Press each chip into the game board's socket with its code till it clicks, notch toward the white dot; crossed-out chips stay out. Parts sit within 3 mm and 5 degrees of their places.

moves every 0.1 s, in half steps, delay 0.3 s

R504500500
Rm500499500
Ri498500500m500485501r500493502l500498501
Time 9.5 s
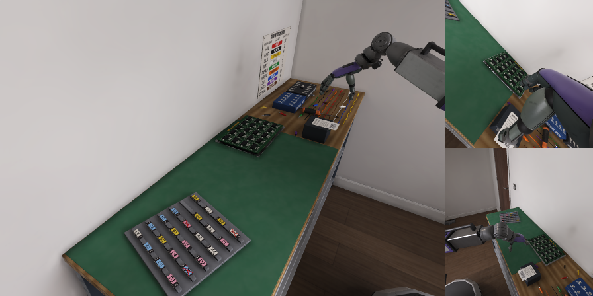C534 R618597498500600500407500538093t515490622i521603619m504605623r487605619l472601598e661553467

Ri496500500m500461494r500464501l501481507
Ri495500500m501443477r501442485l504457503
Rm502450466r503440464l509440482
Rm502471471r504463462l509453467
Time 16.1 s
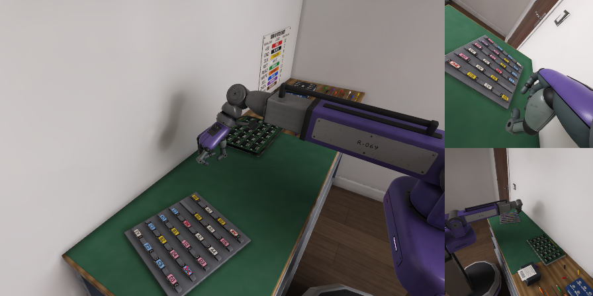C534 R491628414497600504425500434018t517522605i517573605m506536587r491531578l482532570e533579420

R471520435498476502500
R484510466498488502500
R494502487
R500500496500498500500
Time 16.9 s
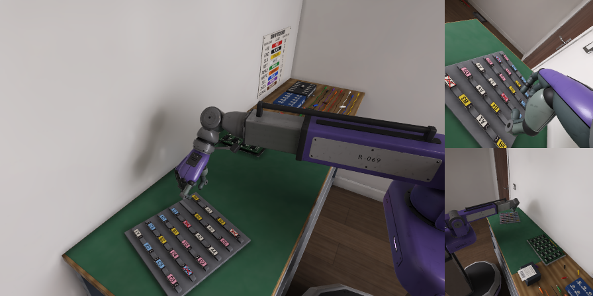C534 R481636393496600503444500417019t517522605i517574605m507536587r491531578l482532571e519585407

R502496502
R504496502
hold
R502498502
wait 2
R504504500500486500500
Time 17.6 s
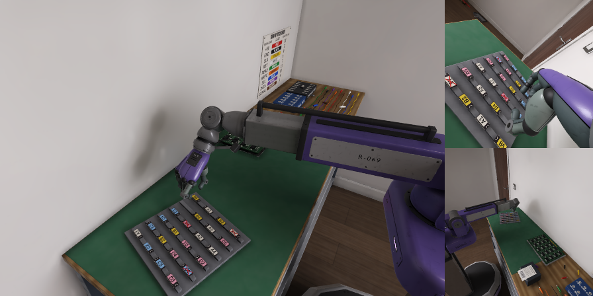C534 R482635393496600503444500417019t517522605i517574605m507536587r491531578l482532571e519584407

R504512500500470500500
R504522500500446500500
R504532498500430500500
R504536498498418500500
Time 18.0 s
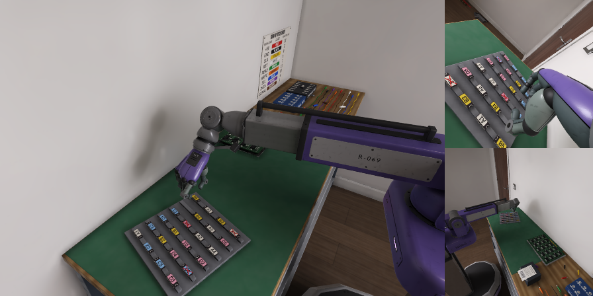C534 R482636393496600503450500414019t517522605i517574605m507536587r491531578l482532571e517585408

R504538498500416500500
R504536498500416500500
R504536498500418498500
R504534498500422498500
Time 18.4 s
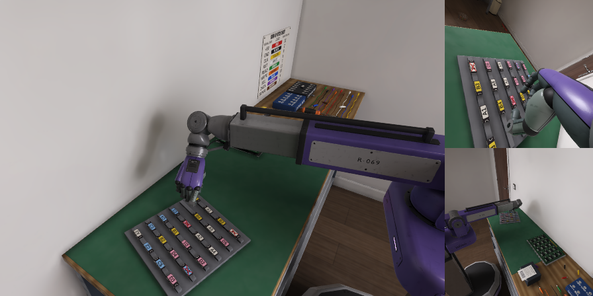C534 R482643393494600500497500400019t517522605i517574605m507536587r491531578l482532571e504592411

R504530498500430498500
R504520498500452500500
R504510500502474500500
R504502500502488500500
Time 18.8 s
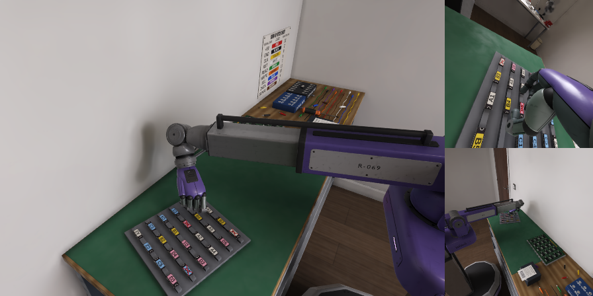C534 R483650392495600497551500414019t517522605i517574605m507536587r491531578l482532571e490598407

hold
hold
hold
R502500502
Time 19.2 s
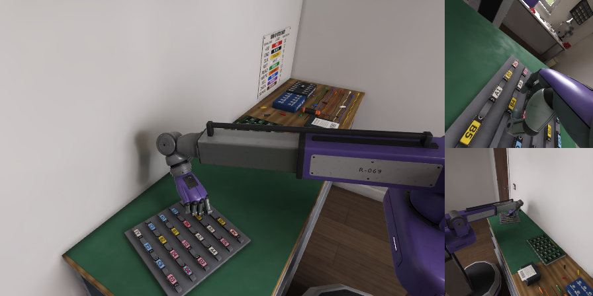C534 R483653391496600497566500425019t517522605i517574605m507536587r491531578l482532571e488599404

R500506502
R500510500
R502510500
R502508500
R502506500
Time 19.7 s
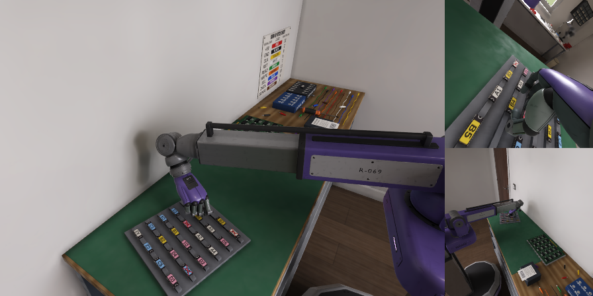C534 R483654391496600497566500425019t517522605i517574605m507536587r491531578l482532571e488600404

R502506500
R504506500
R502506502
R502504502
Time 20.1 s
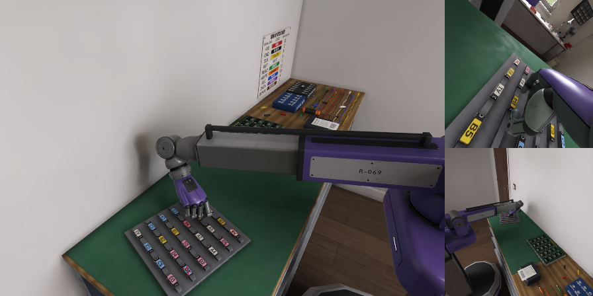C534 R483655391496600497566500425019t517522605i517574605m507536587r491531578l482532571e488602404

R502504502
R502504500
R502506500
R502506500
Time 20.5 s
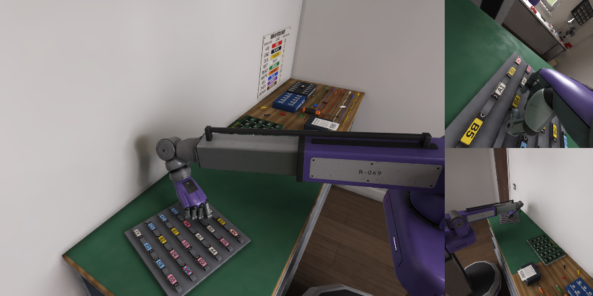C534 R483657391496600497566500425019t517522605i517574605m507536587r491531578l482532571e488603404

R502504502
R502504502
R502504502
R502506500
